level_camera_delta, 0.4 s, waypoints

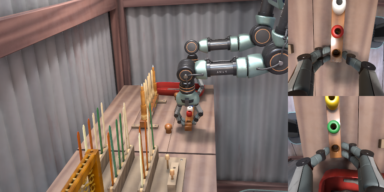R 196 577 1513, -5 98 -21, -98 0 19, 26, tips 0 -23 146, 12 20 147, -12 20 147. L 142 576 1223, 4 98 22, 98 0 -19, 26, tips 0 23 146, 12 -21 147, -12 -20 147. Base. Camera 613, -2 35 94, 100 7 0

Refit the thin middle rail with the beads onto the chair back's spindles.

R500497500500500500483t500512496i500491497m500492497 L500497500500500500482t500487496i500511497m500508497 B500500500
